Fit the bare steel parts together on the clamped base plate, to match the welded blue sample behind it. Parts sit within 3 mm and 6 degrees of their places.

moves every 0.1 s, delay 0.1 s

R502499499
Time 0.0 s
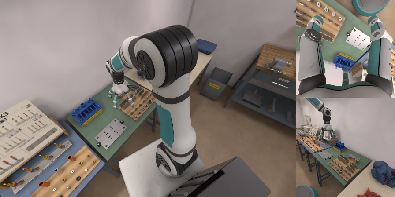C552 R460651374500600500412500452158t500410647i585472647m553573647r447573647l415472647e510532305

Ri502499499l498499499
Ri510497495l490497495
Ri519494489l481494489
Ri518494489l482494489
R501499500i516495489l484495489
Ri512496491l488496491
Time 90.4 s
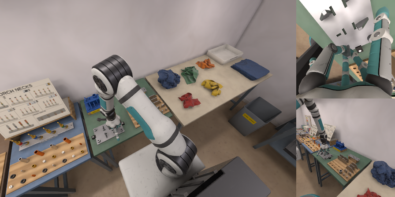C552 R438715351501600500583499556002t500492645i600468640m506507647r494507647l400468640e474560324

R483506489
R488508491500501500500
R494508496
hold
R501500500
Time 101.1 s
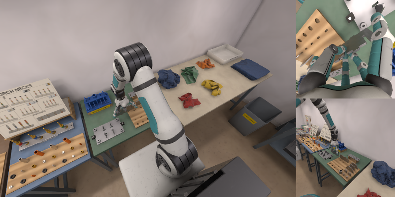C552 R451698380501600501451500587001t500493646i590471645m505507648r494508648l410471645e490554332

R462486467
R462487467
R461489467
R461495467
R464504469
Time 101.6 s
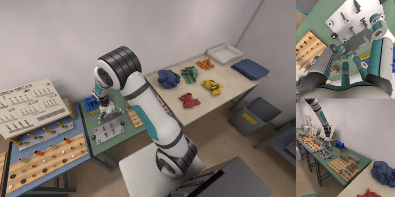C552 R430692362501600501451500587001t500493646i589471645m505507648r494508648l411472645e481552321

R474521477t500524482r515480483
R485534486
R494537494
R499530498
R502520500
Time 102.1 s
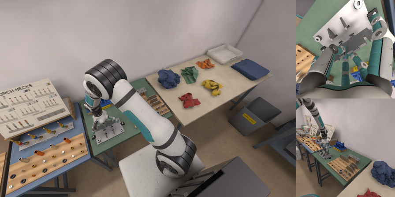C552 R419707354501600500451500587001t500493646i589471645m505507648r494508648l411472645e470561319

R502511500500500501500
R502504500
hold
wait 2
Rt499524481m484478480r515481483
hold
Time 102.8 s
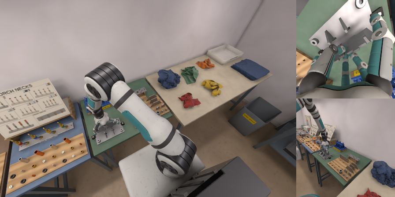C552 R419712354500600500451500587001t500493646i589471645m505507648r494508648l411472645e468565321

hold
R501499500500501501500
R501501501501502502500
R501503502
R501504501
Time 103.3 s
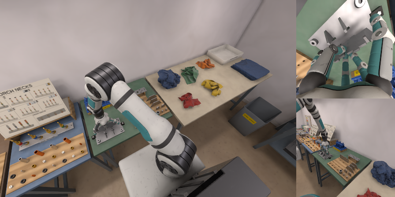C552 R419713354499600500452499588001t500493645i589471645m505507648r494508648l411472645e468566322

R500504501
R501504500
R501503499t499524482m483477480r515482484
R502504499
R502504499
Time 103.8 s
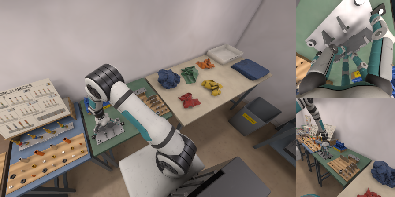C552 R419715355499600501453498588001t500493645i589471645m505507648r494508648l411472645e466568323

R502504498
hold
hold
hold
hold
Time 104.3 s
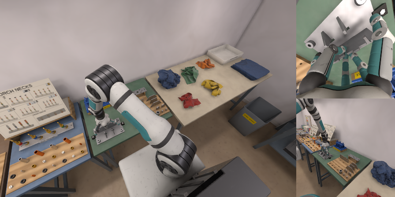C552 R419717355499600501453499588001t500493645i589471645m505508648r494508648l411472645e466568323

hold
R501500500t500513492m491487491r508490493
Rt500501500m500499500r500499500
Rt500499500m500501500r500501500
Rm500500499r500500499
Rt500500499m500500499r500500499
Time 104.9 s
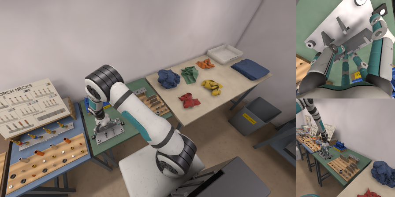C552 R419717355499600501453499588005t500491646i589471645m506509649r492509649l411472645e466568323

Rt500499499i502500499m500501499r500501499l498499499
Rt500495499i504499498m503504499r498504499l496499498
Rt500494500i512496494r499503499l486495493
Ri517494490m502502499r499502499l484495491
Rt500498501i515495490l487496491
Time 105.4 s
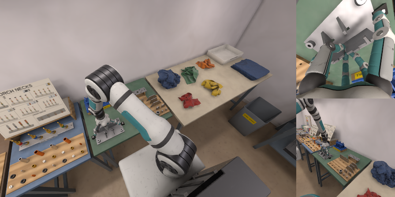C552 R419717355499600501453499588014t500485646i597468641m508512647r491512647l401468640e466569323

R502495499t500501501i511496491l494498495
R502489499i507498494r500499500l495498496
R502478501i505499496
R504465503
R511460511t500497500m501502500r499502500l496499497
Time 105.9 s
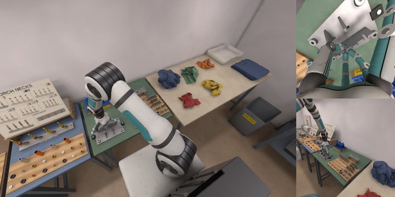C552 R419710355499600501453499588013t500486647i612464630m509512647r491512647l392465634e468565322

R523465521l496499496
R532476531t500498500m501501500l496499496
R537488537l497499497
R538497539
R538502539
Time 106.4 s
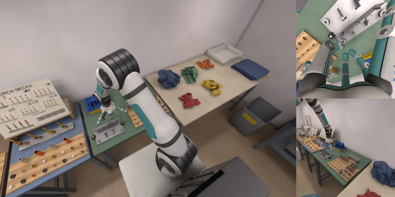C552 R433698370498600501453499588018t500483647i613464629m510514647r490514647l388464630e480555324

R539504539500499499500
R539504539
R539505539
R539505539
R538505538
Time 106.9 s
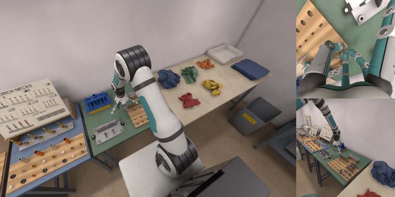C552 R453700391499600500452500588018t500483647i613464629m510514647r490514647l387464629e489558336

R538505537500499499500
R534506533
R528508528
R519509519
R510509509
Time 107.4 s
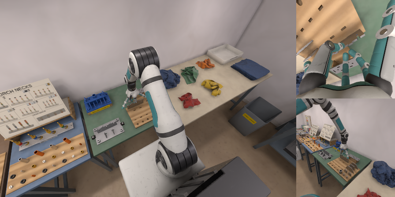C552 R470704409500600499451500587018t500483647i613464629m510514647r490514647l387464629e498565346

R504507502
hold
hold
hold
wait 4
R501503500
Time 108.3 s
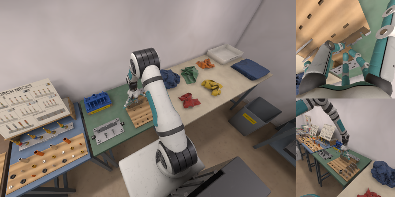C552 R472707410500600500451500587018t500483647i613464629m510514647r490514647l387464629e499567348

R500507500
R500511500
R500513500
R501511500
R501508499
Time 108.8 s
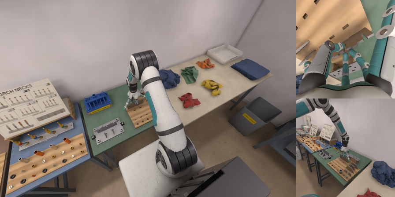C552 R472712410500600500451500587018t500483647i613464629m510514647r490514647l387464629e498570350

R501504499
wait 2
Rt500502500m499499500r501499500
Rt500505500m497496500r503496500
Rt500505500
Rt500506500m497496500r503496500
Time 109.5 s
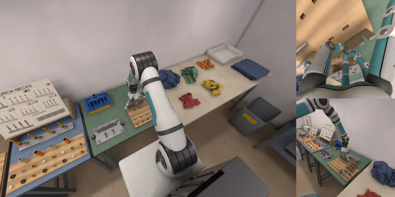C552 R472714410500600500451500587015t500485647i613464629m509513647r491513647l387464629e497572351

Rt500505500m497495500r503495500
Rt500506500m497495500r504495500
Rt500500499m497497500r505494501
Rt500511493i499500501m494492494r506492494l502500502
Rt500520485i496501503m488485487r511485486l506502505
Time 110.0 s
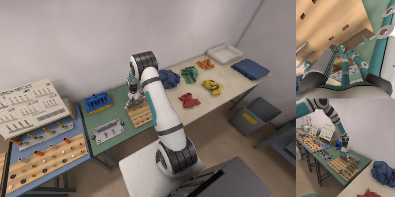C552 R472714410500600500451500587005t500490648i613464629m507508649r493508649l387464629e497572351

Rt500527480i493502506m485480481r515481480
R501497499m485481483l506502505
R501492499t500525482i494502505r514481483l506502505
R500485499i494502505m486481483r514482483l506502505
R494476492i494502505l506502504
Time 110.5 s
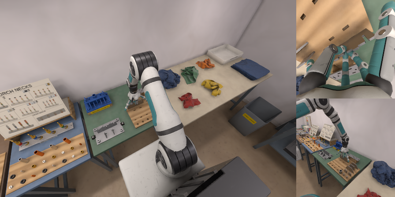C552 R472713410500600500451500587001t500492646i606466636m506507647r494507647l395466636e498571351

R487469482i494502504l506502504
R479472471i498501502l506502504
R473479464i499500501l506502504
R469485461i498501501r514482484
R469486460i499500500l502500501
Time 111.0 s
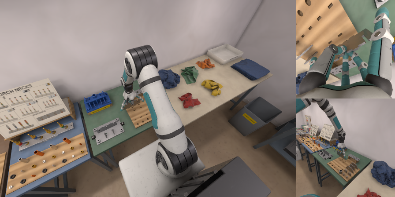C552 R463701399500600500451500587001t500492646i600468640m506507647r494507647l404469642e495560341

R469487460
R469486460
R469486460
R470487460i505498496m485480482l501501500
R470489460
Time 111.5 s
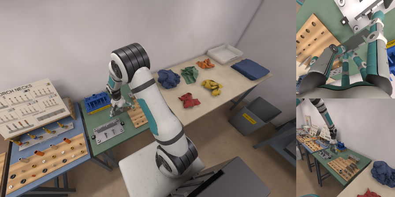C552 R446695377500600500451500587001t500492646i594469644m506507647r494507647l406469643e487553328

R470492459
R469498460l503501501
R470506461
R475519467
R481529474
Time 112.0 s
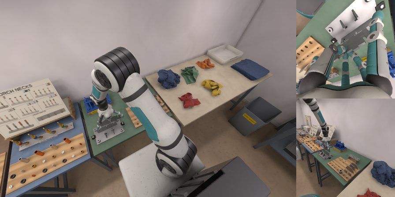C552 R429694356500600500451500587001t500492646i594469644m505507647r494507647l409471644e479551318

R489531484
R495527492m485479482r514483485l501500501
R500519497
R501511499
R501503500
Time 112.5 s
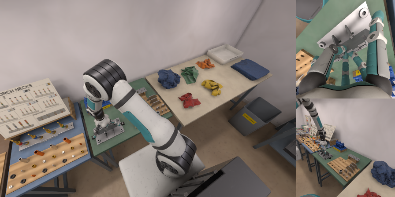C552 R423709348500600500451500587001t500492646i594469644m506507647r494507647l410471645e470561318

hold
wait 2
R501498500
hold
hold
Rt499525481m485479481r513484486
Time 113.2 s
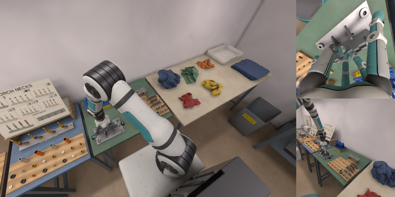C552 R422711348500600500451500587001t500493646i594469644m505507647r494508647l411471645e469562319

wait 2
R502500498500500501500
R503502497499499502500
R503504498
R502504499
R501504499500500501500
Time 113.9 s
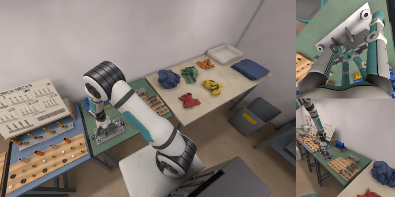C552 R423713347498600499450500587001t500493646i594469644m505507647r494508647l411471645e469562319

R501504499
R502504499
R501504499
hold
Rt499525481m485478480r514485487
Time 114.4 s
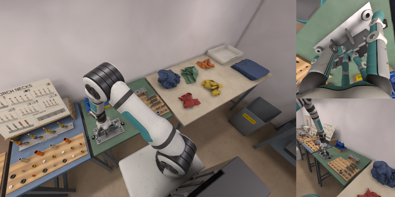C552 R423716347498600499450500587001t500493646i594469644m505507647r494508647l411471645e467564320

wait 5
R502500499t500513491i503499498m492488491r507492494
R502500498t500499500i501500500m500499500r500499500
R502500498m500501500r500501500
R502499498r500501500
R502494499t500500499m500500499r500501499
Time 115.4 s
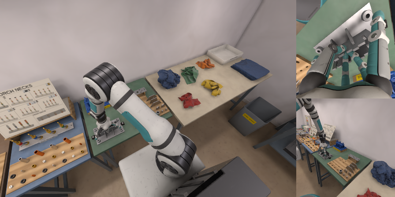C552 R423716347498600499450500587005t500490646i594469644m506509648r493509648l411471645e467564320

R503487500t500499499m501500499r500501499l498499499
R510476506t500496500i504499497m502502499r498502499l494498497
R520470512t500498500m501501499r500501499
R532475521t500496501i507498496m502503500r498503500l492498495
R541485527t500496500i510497493m502503500r498503500l488496492
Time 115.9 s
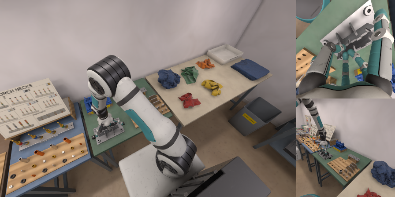C552 R429705350497600499450499587010t500487646i598468641m508511646r492511647l406469643e473558319

R545494530500500499500i511496491l487496491
R545499530t500498500i509497493l489496491
R545500530i507498494l492497493
R545500530
R545501530i502499498l496499497
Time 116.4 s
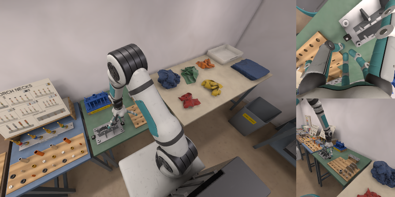C552 R452703367498600499450500587018t500484646i611464631m510514646r490514647l390464631e486553327

R545501530
R545501530501501499500
R545500530i501500499
R545500530
R546500530
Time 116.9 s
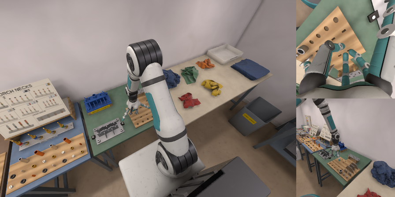C552 R476704383498600499451500587018t500483646i612463629m510514646r490514647l387463629e498554337

R546501530
R545501530
R544501530
R544500530501500499500
R544501530
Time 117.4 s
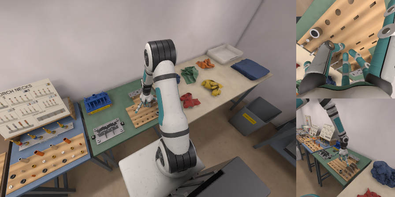C552 R499705400498600499451500587018t500483646i613463629m510514646r490514647l387463629e512557345

R542502528
R535504523500501499500
R527506518
R516508510501500499500
R507508504
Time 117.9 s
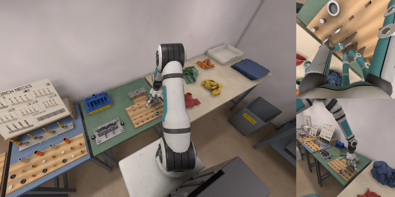C552 R518708413499600499451500587018t500483646i613463629m510514646r490514647l387463629e522563351

hold
hold
R500499499
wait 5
R500499499
hold
hold
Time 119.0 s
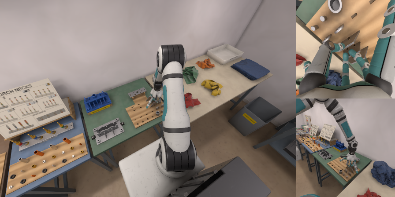C552 R519710413500600500451500587018t500483646i613463629m510514646r490514647l387463629e523565353

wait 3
R500502499
R499506499
R500511500
R500513500
R501512499
R500508498
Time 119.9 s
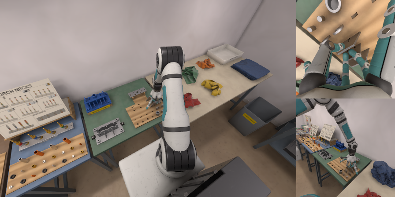C552 R518714413500600500451500587018t500483646i613463629m510514646r490514647l387463629e523568355

R500504499
hold
hold
Rt500501500m499499500r501498500
Rt500504500m497496500r503496499
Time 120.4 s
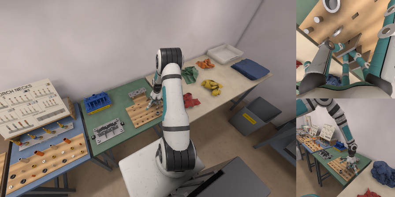C552 R518717413500600500451500587018t500483646i613463629m510514646r490514647l387463629e522570356

Rr503496499
Rt500504500m497496500r503496500
Rt500504500m497496500r503497500
Rt500504500m497496500r503496500
Rt500501500m496495500r504496500
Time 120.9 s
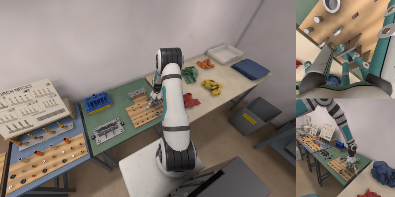C552 R518717413500600500451500587007t500488646i613463629m507510647r493510647l387463629e522570356

Rt500501499m498498498r501499499
Rt500511494i497501503m493491493r506492494l502500501
Rt500520486i494502505m488485486r511485487l504501504
R501498499t500525481i494502505m485480482r515481483l506502505
R501492499t500524482i494502505l506502505
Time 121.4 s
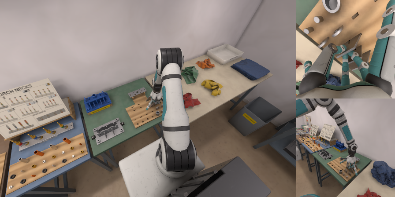C552 R518717413500600500451500587003t500490646i611464631m506507647r494507647l389464631e522570356

R500484499i494502505l506502505
R498473498t500523483i494502505l506502505
R494465495500499500500i494502504l506502504
R485470490500494500500i494502504l506502504
R475483483500489500500i495502503l506502504
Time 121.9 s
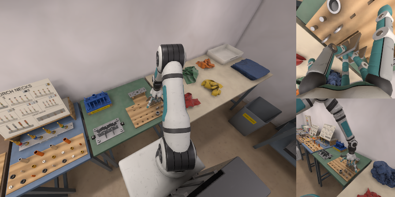C552 R517707412500600500451500587002t500491645i601467639m506507647r494507646l398467638e522563351

R466492478499485500500i494502503l506502504
R461493475500483500500
R458494473500482500500i495501502
R456494471500482500500i495501502
R456494471500482500500
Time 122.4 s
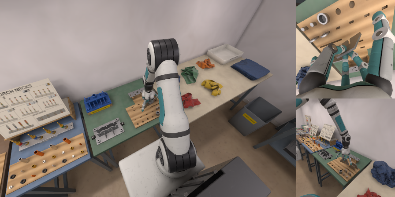C552 R499701401500600500429500570002t500491645i593470643m506507647r494507646l406469643e513555343

R457494471499483500500
R457494471499482501500
R456494471500482501500
R457494471500482501500
R457494472500482500500
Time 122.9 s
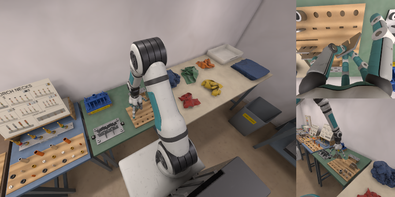C552 R475699386500600500410500543002t500491645i589471645m506507647r494507646l406469643e500551335

R457494472499482500500
R457494472499482501500
R457494472500482501500
R457494472500483501500
R457493472500483501500
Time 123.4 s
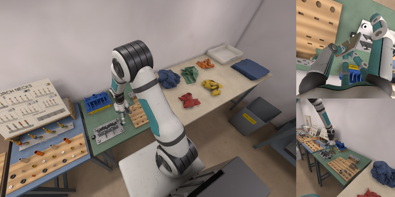C552 R451697370501600500401501510002t500491645i589471645m506507647r494507646l406469643e489550326

R457494472499482501500
R457494472499482500500
R457494472500482500500
R459494473500482501500
R462494475500482501500
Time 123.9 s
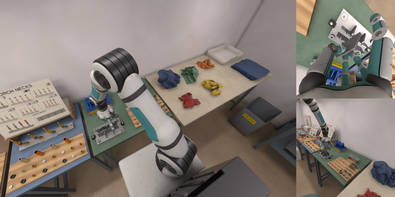C552 R427694355501600500403501477002t500491645i589471645m506507647r494507646l406469643e478552317

R471496480499483501500r515481483
R479499485499485501500
R482503487500491501500
R481506487
R487508491500500500500
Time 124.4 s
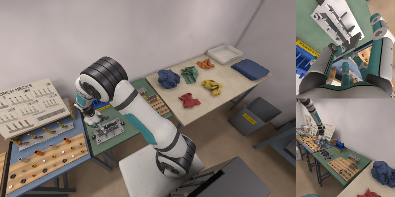C552 R411694345500600500413500451002t500491645i589471645m506507647r494507646l406469643e471555312

R495508496
hold
hold
hold
hold
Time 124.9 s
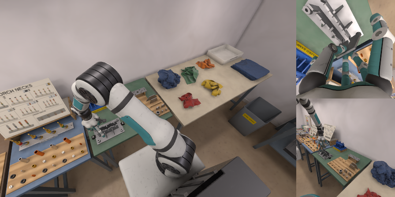C552 R408697343500600500413500451002t500491645i589471645m506507647r494507646l406469643e468558312

R501499500
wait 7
R502498500
hold
hold
hold
R502502499
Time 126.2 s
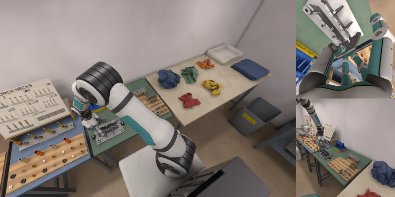C552 R408698343500600500413500451002t500491645i589471645m506507647r494507646l406469643e468558312

R502506499
R501509499t500522484m485481483r516481482
R501510499
R501514500
R502517500
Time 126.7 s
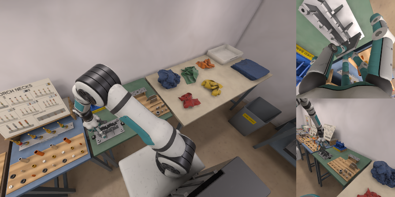C552 R408702343500600500413500451002t500491645i589471645m506507647r494507646l406469643e466561313

R502515500
R501510500
R501508499
R502507499
hold
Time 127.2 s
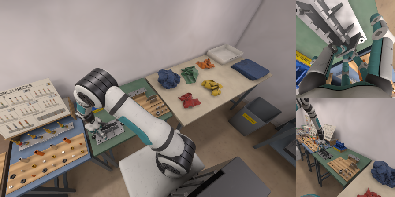C552 R408710343500600500413500451002t500491645i589471645m506507647r494507646l406469643e463566314

R501500500
hold
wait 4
Rt500517489i499501501m488485488r513485487
Rt500512493m491489492r510489491
Rt500508496m493492494r509492493
